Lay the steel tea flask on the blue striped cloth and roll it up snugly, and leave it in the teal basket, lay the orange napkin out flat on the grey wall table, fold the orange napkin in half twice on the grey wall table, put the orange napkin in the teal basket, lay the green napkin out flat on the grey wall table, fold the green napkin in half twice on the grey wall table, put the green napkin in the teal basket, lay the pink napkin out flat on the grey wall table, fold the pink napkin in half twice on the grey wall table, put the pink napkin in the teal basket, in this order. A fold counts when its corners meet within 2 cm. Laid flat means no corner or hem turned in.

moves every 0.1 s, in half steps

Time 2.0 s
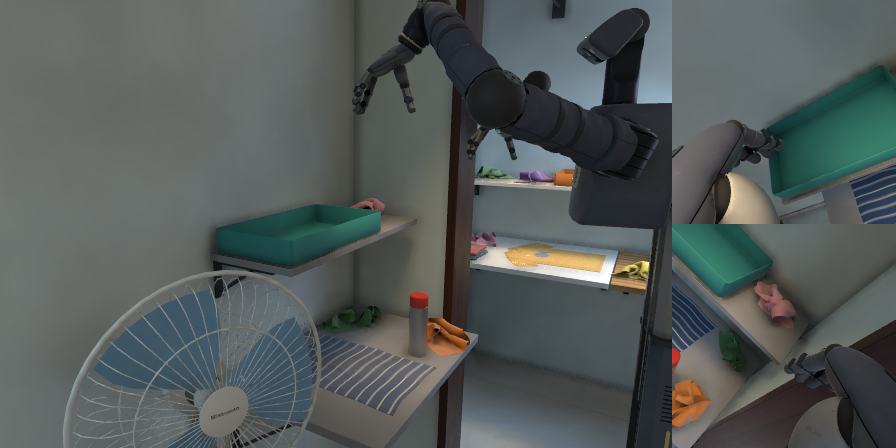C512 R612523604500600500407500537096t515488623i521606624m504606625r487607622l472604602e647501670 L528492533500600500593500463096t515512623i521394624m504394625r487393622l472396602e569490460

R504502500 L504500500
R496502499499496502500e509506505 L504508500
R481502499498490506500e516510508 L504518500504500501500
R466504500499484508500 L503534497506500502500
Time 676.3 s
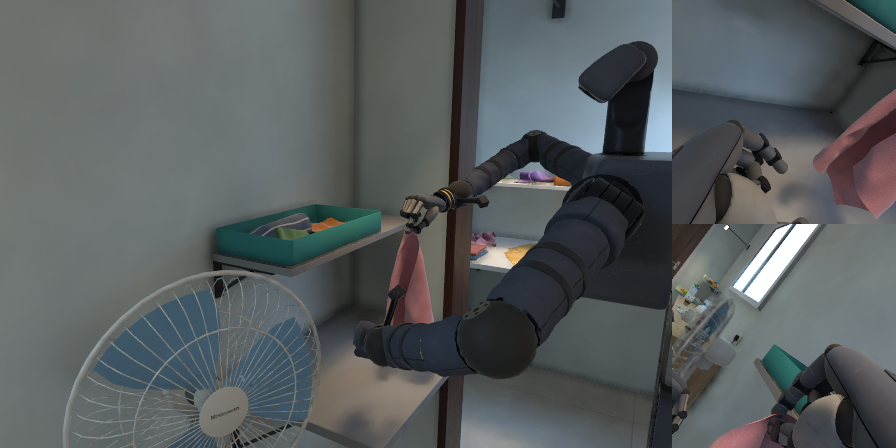C512 R547567552447574459441433455000t515538623i517552625m507544567r490541559l478541554e649518620 L529618507554547570579500439029t515484624i515423625m506456575r490460566l479461560e551565392

L508480514503504499500t500495500i500504500m500500499l500500499
L512470524503506497500t500499500i500501500
L516464532503506497500t500496500i500503500
L516462536503508497500t500501500i500499500e475482520
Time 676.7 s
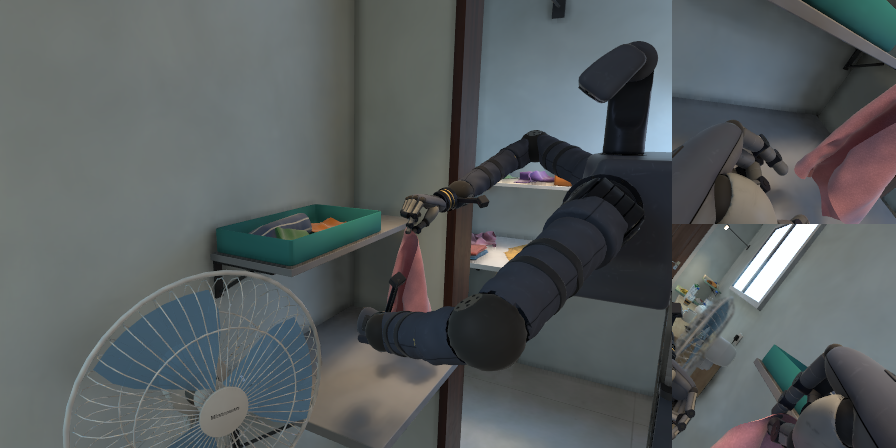C512 R547567552447574459441433455000t515538623i517552625m507544567r490541559l478541554e649518620 L532611513558544568576500435025t515481624i515425625m506456574r490460566l479461559e548564394

L516464536503508497500t500496500i500504500e473480524
L518464537503506497500t499500500i500501500e475484525
L520468538503506497500t500496500i500503500e475484525
L519470540503506497500t500501500i500500501e474484528
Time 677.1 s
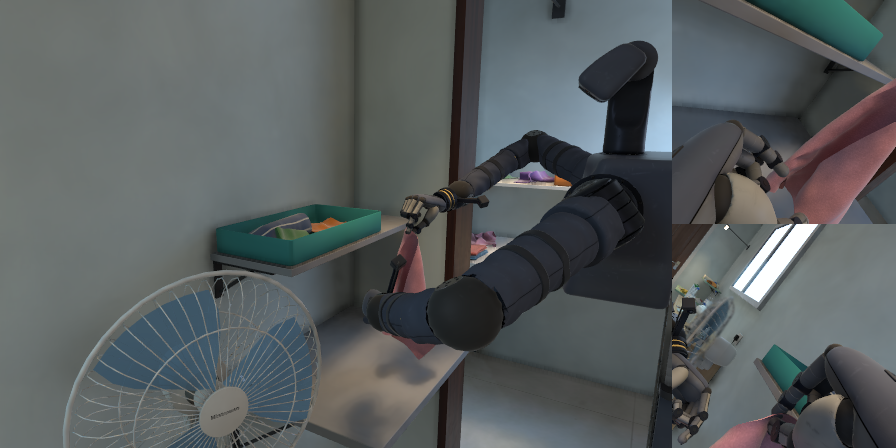C512 R547567552447574459441433455000t515538623i517552625m507544567r490541559l478541554e649518620 L537604522563541566573500431022t515479624i515427625m506456574r490460566l479461559e543560399

L520470542503506497500t501500500e473482530
L522472543503504497500t500501500e474484533
L521476540503504499500i500501499e478490534
L517482533503504499500e483492528
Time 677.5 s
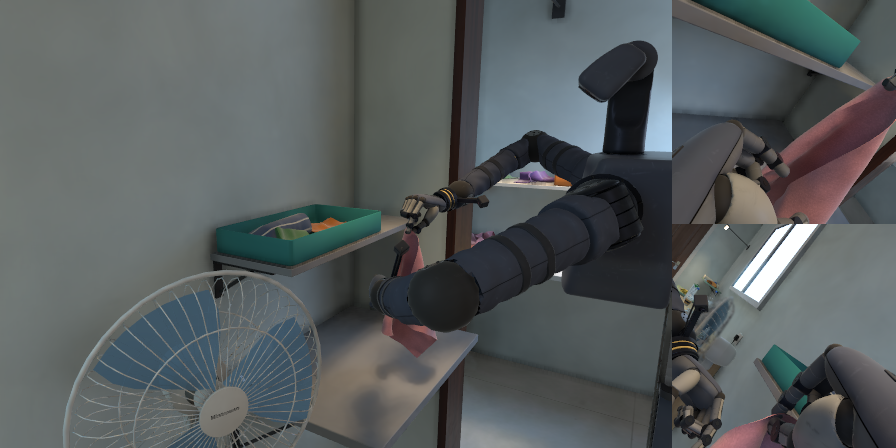C512 R547567553447574459441433455000t515538623i517552625m507544567r490541559l478541554e649518620 L541598531566538565570500429022t515479624i515427625m506456574r490460566l479461559e537557406

L512486524
L506494513
hold
hold
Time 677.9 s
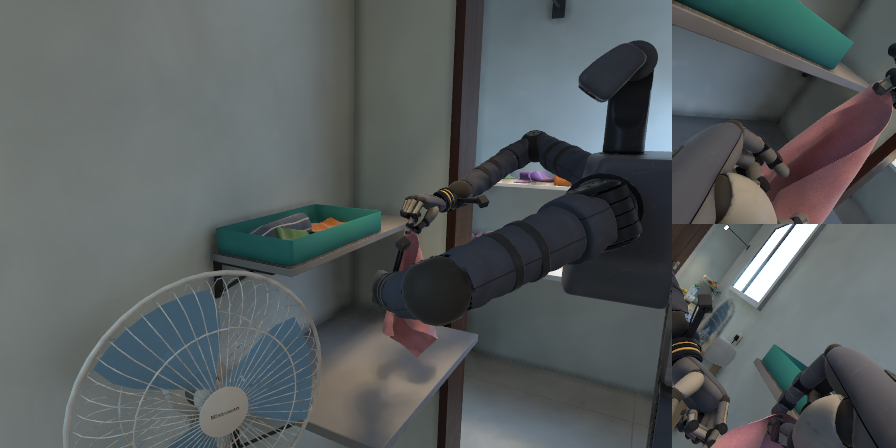C512 R547567552447574459441433455000t515538623i517552625m507544567r490541559l478541554e649518620 L542597533566538565570500428022t515479624i516428625m506456574r490460566l479461559e535556409

hold
hold
hold
hold
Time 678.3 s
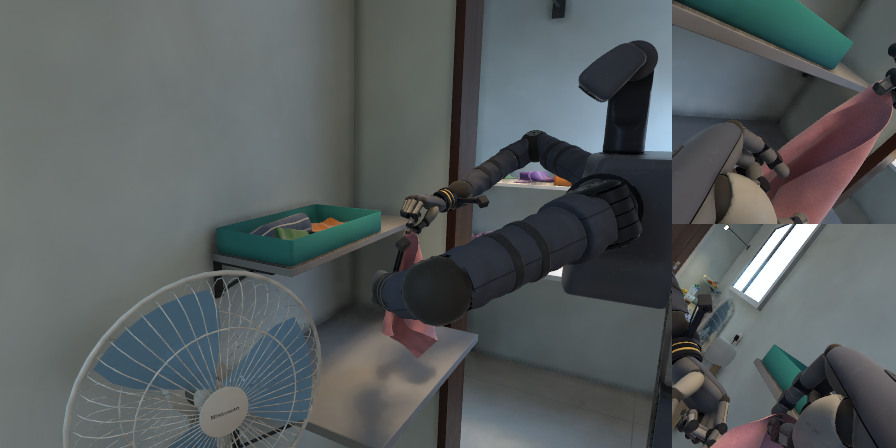C512 R547567552447574459441433455000t515538623i517552625m507544567r490541559l478541554e649518620 L542597533566538565570500428022t515479624i516428625m506456574r490460566l479461559e535556409

hold
hold
hold
hold
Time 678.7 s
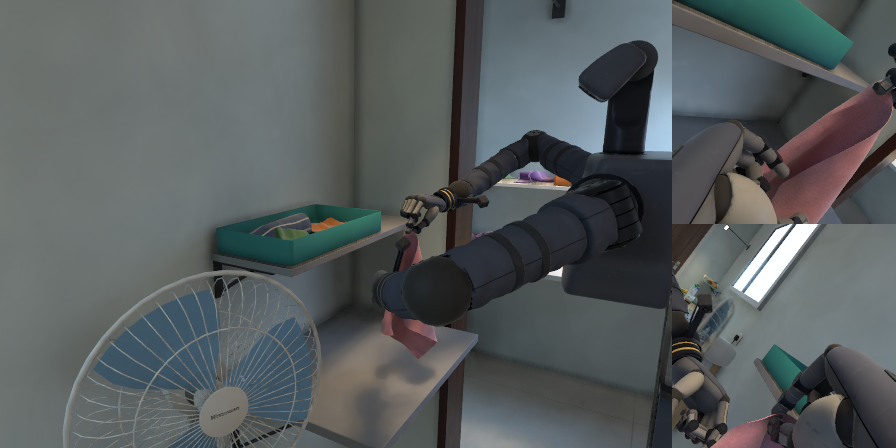C512 R547567552447574459441433455000t515538623i517552625m507544567r490541559l478541554e649518620 L542597533566538565570500428022t515479624i516428625m506456574r490460566l479461559e535556409

hold
hold
hold
hold
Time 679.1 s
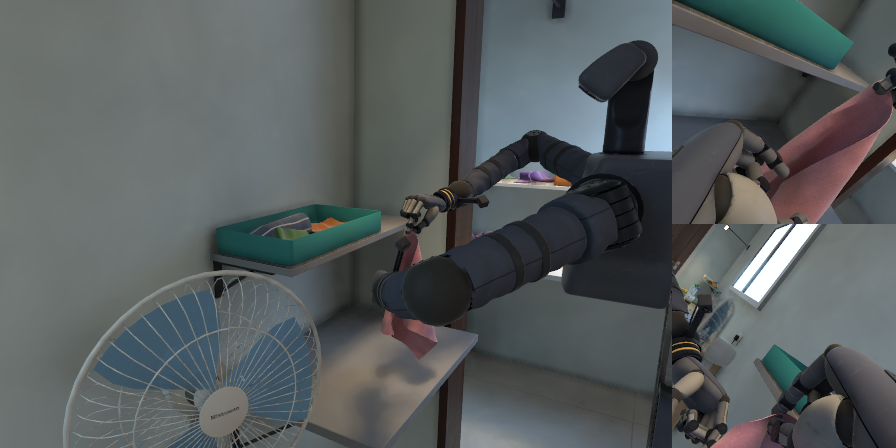C512 R547567552447574459441433455000t515538623i517552625m507544567r490541559l478541554e649518620 L542597533566538565570500428022t515479624i515428625m506456574r490460566l479461559e535556409

hold
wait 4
L506490507
L509484514
L510480519
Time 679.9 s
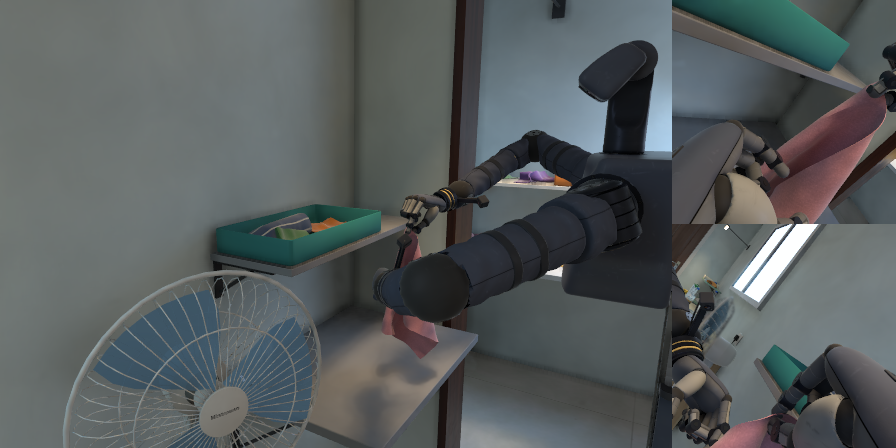C512 R547567552447574459441433455000t515538623i517552625m507544567r490541559l478541554e649518620 L543595535566538565570500428022t515479624i515428625m506456574r490460566l479461559e534555410

L510480519
L508482518500502500500
L509484516
L509486514
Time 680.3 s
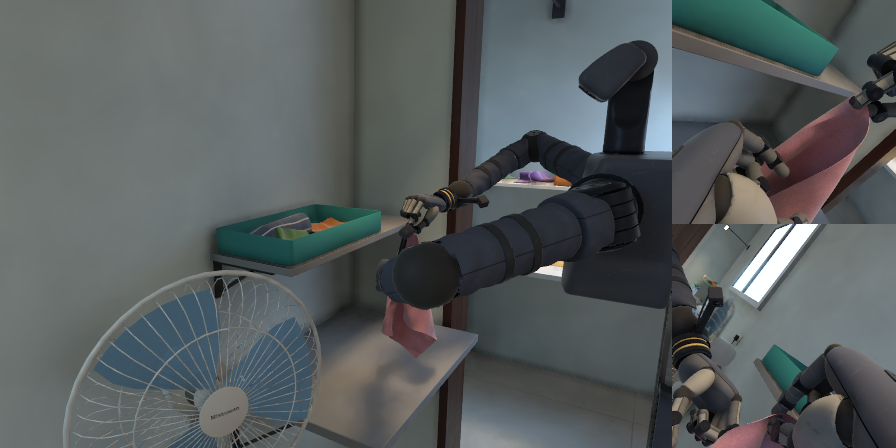C512 R547567552447574459441433455000t515538623i517552625m507544567r490541559l478541554e649518620 L545591539567538564569500428022t515479624i515428625m506456574r490460566l479461559e532551414

L512492513
L512496513
L512496513
L510496513
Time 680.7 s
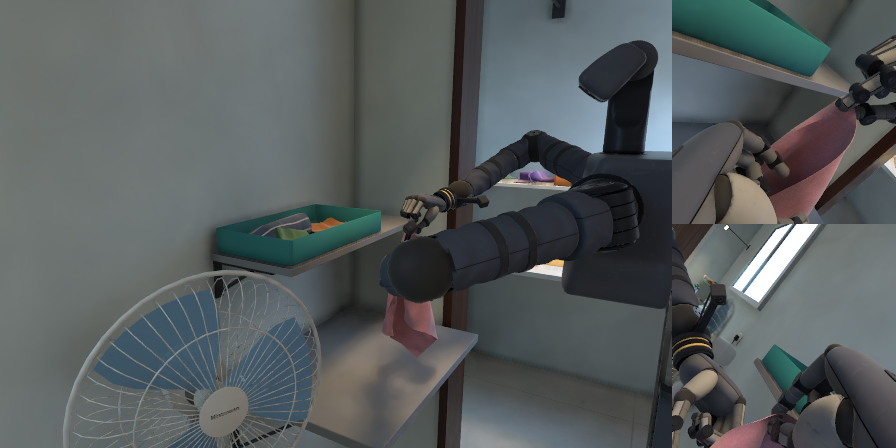C512 R547567552447574459441433455000t515538623i517552625m507544567r490541559l478541554e649518620 L548590542567538564569500428022t515479624i515428625m506456574r490460566l479461559e531550417

L510496513t500498500i500501500
L513498511t500496500i500502500
L514500508t500497500
L513500505t500497500
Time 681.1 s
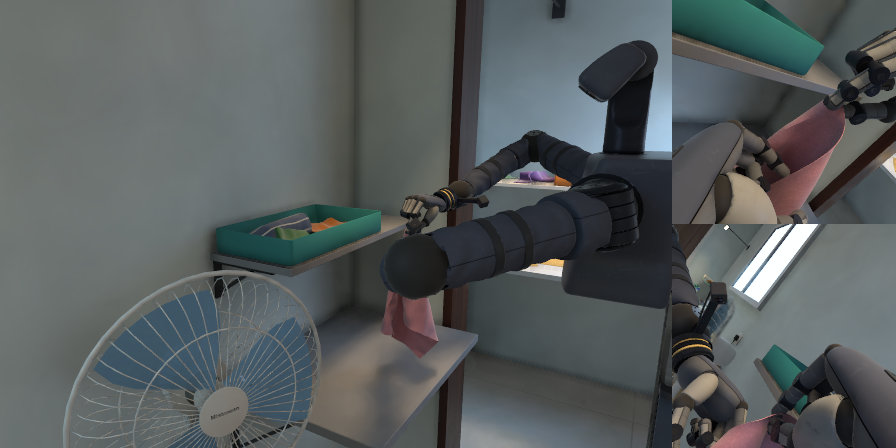C512 R547567553447574459441433455000t515538623i517552625m507544567r490541559l478541554e649518620 L550589544567538564569500428019t515476624i516429625m506456574r490460566l479461559e530550419

L512500507t500493499i500506499m500500498r500499498l500500499
L509498505t500499500i499500500m500500501r500500501l500500501
Lt500496499i500504500m500500499r500500499l501500500
Lt500504501i500498501m500500501r500500501l501500501
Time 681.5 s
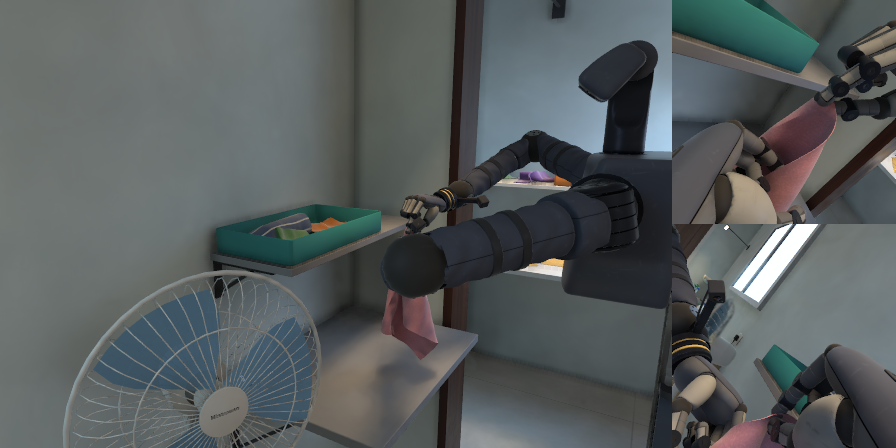C512 R547567553447574459441433455000t515538623i517552625m507544567r490541559l478541554e649518620 L552589545567538564569500428013t515472624i515432625m506457573r490460565l479461559e529550420

Lt500501501i500501501m500500501
L499502497t500498500i500502500m500500501
Lt500497500
Lt500496499i500504499
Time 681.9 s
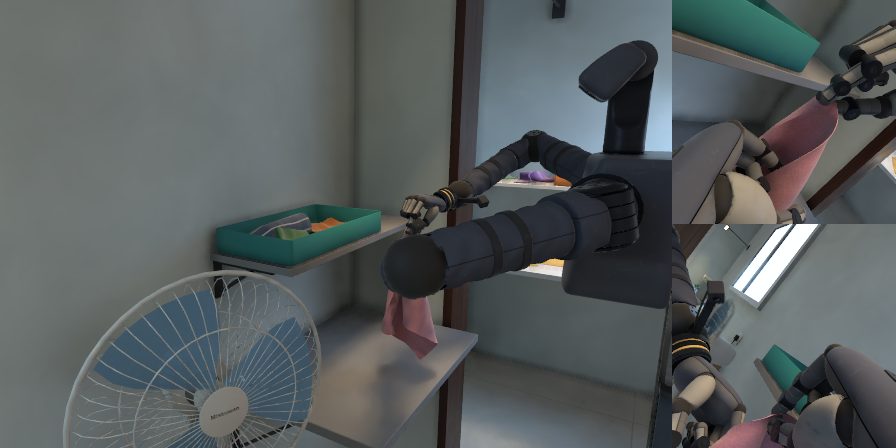C512 R547567552447574459441433455000t515538623i517552625m507544567r490541559l478541554e649518620 L552590545567538564569500428012t515472624i516433625m506457574r490460566l479461560e530550420

Lt500493498i500507498m500500498r500500498l500500498
L502502501t499500500i500499500m500500501r499500500l499500500
Lt500498500i500501500m500499500l500500499
L501502498t501495499i501504499m500500498r500500498l500500498
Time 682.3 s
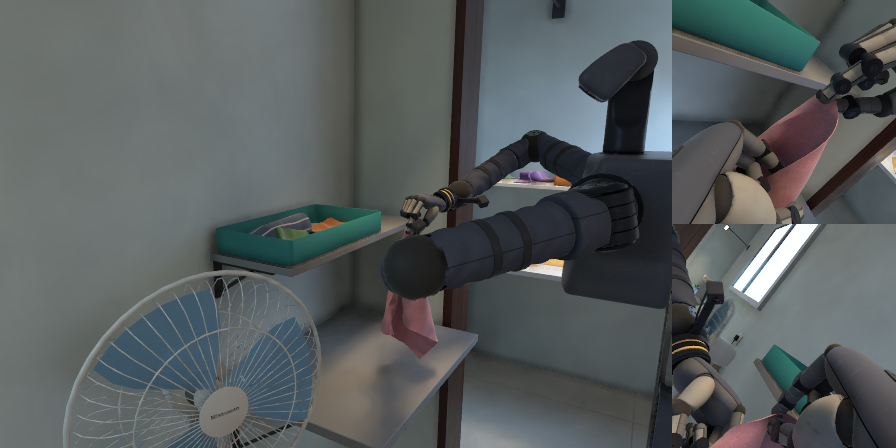C512 R547567552447574459441433455000t515538623i517552625m507544567r490541559l478541554e649518620 L552590545567538564569500428008t515468624i516436625m506456574r490460565l478461559e530551420

Lt501491498i501509498
Lt500503501i499497501m500500501r500500501l500500501
Lt499501501i499498501m500500502r500500502
Lt500497499i500503499m500500499r500499499l501500499
